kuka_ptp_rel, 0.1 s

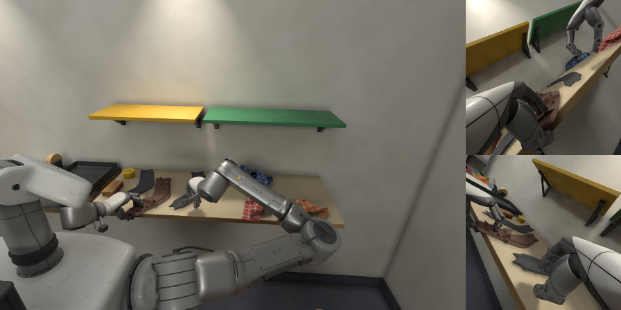R joints 45 72 -22 132 -116 65 -142, 523 -174 63, 30 16 -94, 82 46 34, 31, tips 15 27 134, 24 74 135, 6 75 135, -11 75 131. L joints 54 56 -47 144 -158 76 -112, 515 65 3, 50 -23 -84, -76 35 -55, 37, tips 14 -25 134, 25 -77 136, 7 -78 135, -11 -77 131. Torso joints 500. Base. Camera -238 -360 622, 91 4 -42, 5 -100 2

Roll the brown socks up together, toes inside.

L: SET_index({index_x 0.0, index_y 2.6, index_z -0.6})
L: SET_middle({middle_x 0.0, middle_y 2.0, middle_z -0.1})
L: SET_ring({ring_x 0.0, ring_y 1.2, ring_z 0.0})
